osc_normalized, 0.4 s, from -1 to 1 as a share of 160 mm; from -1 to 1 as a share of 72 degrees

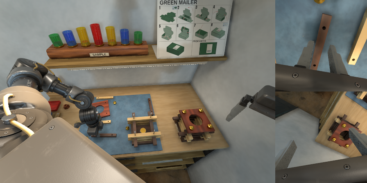R 403 -156 468, 0 0 -100, 19 98 0, 110. L 255 418 63, 0 0 -100, 85 52 0, 31. Base. Head 32 46. Camera 118 43 760, 59 37 -72, 53 -85 0

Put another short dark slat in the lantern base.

[0.000, 0.000, 0.000, 0.000, 0.000, 0.000, -1.00, 0.046, -0.085, -0.176, 0.000, 0.000, 0.000, 0.44, 0.000, 0.000, 0.000, 0.000, 0.000]
